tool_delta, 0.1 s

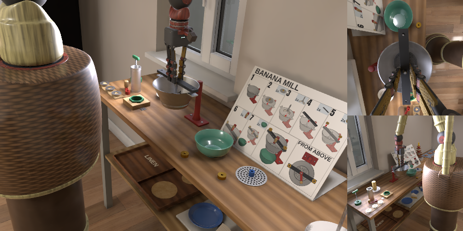R 32 442 1122, 1 100 0, -82 1 -57, 25. Base. Camera 665, 2 48 88, 100 -5 0

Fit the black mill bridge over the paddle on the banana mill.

R500501499500500500476 B500500500
